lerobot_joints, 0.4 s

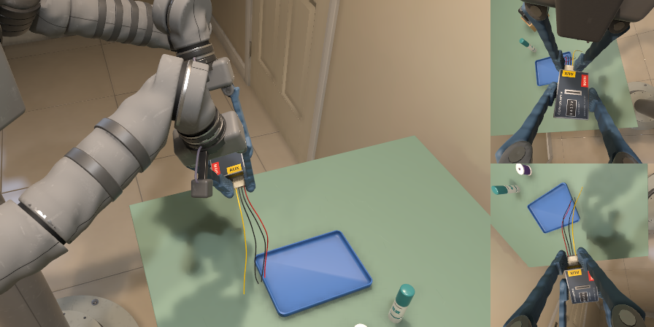R joints 83 3 -74 81 106 -100 -16, 556 162 227, 17 34 -93, -82 -47 -33, 21. L joints 48 49 -32 128 107 -119 -149, 511 210 239, 44 -27 -86, -85 -44 -30, 59. Camera 793 -335 807, -30 66 -69, 91 42 1
{"right_j1.pos": 83.0, "right_j2.pos": 2.8, "right_j3.pos": -73.8, "right_j4.pos": 81.1, "right_j5.pos": 106.0, "right_j6.pos": -99.5, "right_j7.pos": -15.7, "right_grip.pos": 17, "left_j1.pos": 48.3, "left_j2.pos": 49.5, "left_j3.pos": -31.5, "left_j4.pos": 128.0, "left_j5.pos": 106.9, "left_j6.pos": -119.1, "left_j7.pos": -149.4, "left_grip.pos": 48}

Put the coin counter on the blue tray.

{"right_j1.pos": 82.6, "right_j2.pos": 3.3, "right_j3.pos": -73.4, "right_j4.pos": 81.2, "right_j5.pos": 106.1, "right_j6.pos": -99.1, "right_j7.pos": -16.8, "right_grip.pos": 0, "left_j1.pos": 48.3, "left_j2.pos": 49.4, "left_j3.pos": -31.5, "left_j4.pos": 128.0, "left_j5.pos": 106.7, "left_j6.pos": -118.9, "left_j7.pos": -149.6, "left_grip.pos": 40}
